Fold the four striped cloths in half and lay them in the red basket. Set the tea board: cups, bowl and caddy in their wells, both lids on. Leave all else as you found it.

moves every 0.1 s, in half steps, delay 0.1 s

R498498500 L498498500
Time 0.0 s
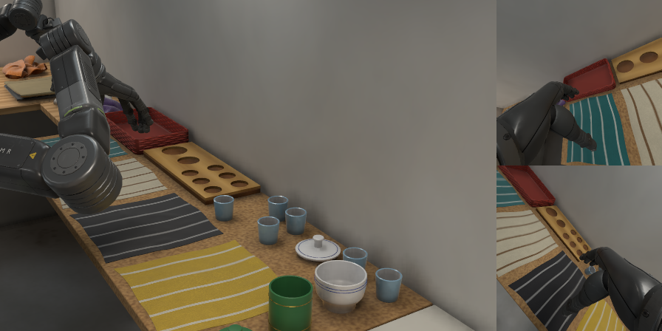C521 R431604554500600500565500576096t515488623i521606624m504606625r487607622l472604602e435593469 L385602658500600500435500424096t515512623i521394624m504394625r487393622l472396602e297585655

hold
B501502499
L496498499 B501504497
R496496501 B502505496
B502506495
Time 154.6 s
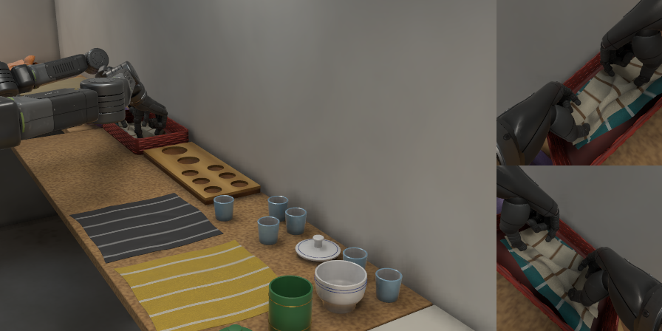C521 R427649692489599511573501569027t515518624i515576625m506543574r490540566l479539560e418596589 L413649719503599485404499474027t515482624i515424625m506456575r490460566l479461560e327606673

R501502496i500500501 L499502494t500500501
R501502496 L499502496
R498502498 L499502496
hold
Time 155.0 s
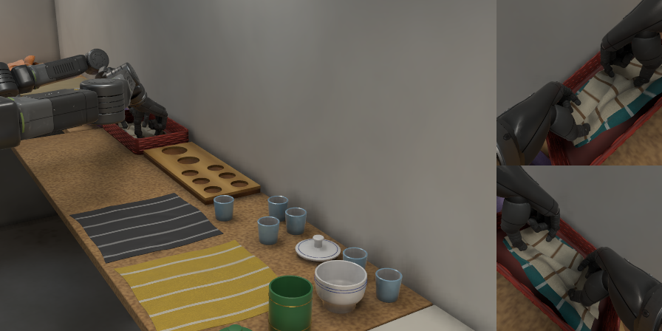C521 R427650692489599511573501569027t515518624i515576626m506543574r490540566l479539560e418596589 L413649719503599485403499474027t515482625i515424625m506456575r490460566l479461560e328606673

hold
Ri501500500
Lt500501500
Rt500498500i501501499 Lt500503500i500498500
R499500496t500493500i500508499 L497502495t500510500i500492500
R497500495t500487500i500515499 L495502495t500517499i500486500
R495500493t500488500i500517499 L493502494t500518499i500487500
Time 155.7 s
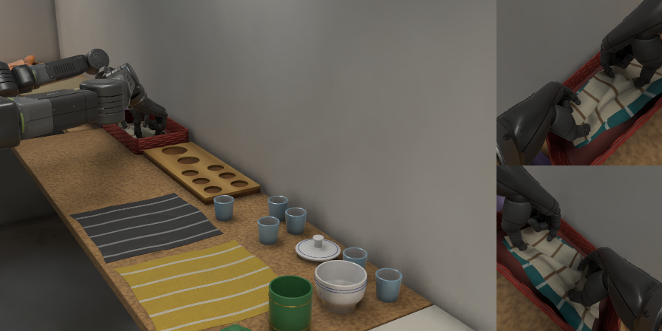C521 R427650691489599511573501569036t515512625i516582625m506543574r490540566l479539560e418596589 L413649719503599485403499474038t515489625i515417626m506456575r490460566l479461560e327606673

Rt500490499i500515499 L493500494t500515498i500490499
R497500493t500493499i500510499 L493498494t500504500i500494499
R495498495i500505500 L493498494t500497501i500498500
R494498492t500496500i500501500 L493500494500500502500t500489502i500507501m500500499r500499499l500500499
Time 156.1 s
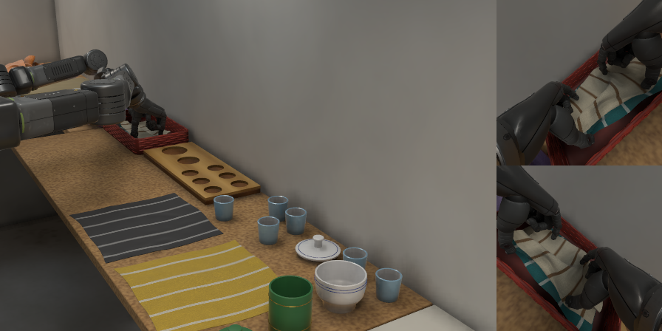C521 R426650691489599511573501569052t515503624i516597624m506543574r490540566l479539560e419596589 L412650718503599485404499474054t515501624i515407625m506456575r490460566l479461560e325608674

R495500493502500500500i499498501 Lt500496500i500503500m500500499r500499500l501500500
R495500493t500501501i499497501 L495500495t500497500i500506500l501500500
Rt500508501i500491502m500500499r500500499l500500499 L493500494t500491500i500513500m500500498r500500498l500500498
R495500495t500514500i500486501m500500497r500500497l501500497 L491500494t500501500i500501500m500500501r500501500l499500500
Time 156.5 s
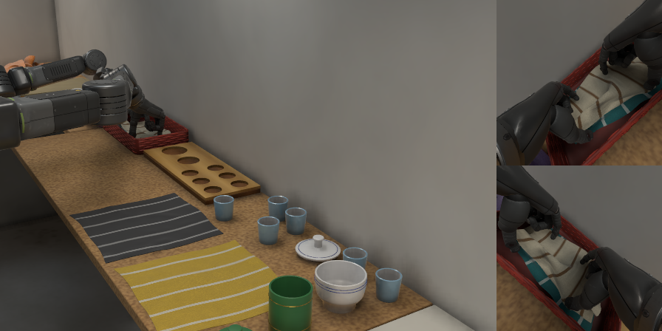C521 R425650690489599511573500569050t515504625i515594625m506543574r490540566l478539560e420596588 L411650718503599485403499474044t515493625i515413625m506456573r490459566l479461559e324608675

R497500495t501516499i501482500 L493502494500500502500t500503500i500497500m500500501r500500501l500500501
R497502493t501513499m500500497r500500497l501500497 Li500493500r500500501
Rt500508499i500490499m500500497r500500497l501500497
R501502496t500506499i500493499m500500497r500500497 Li499497500
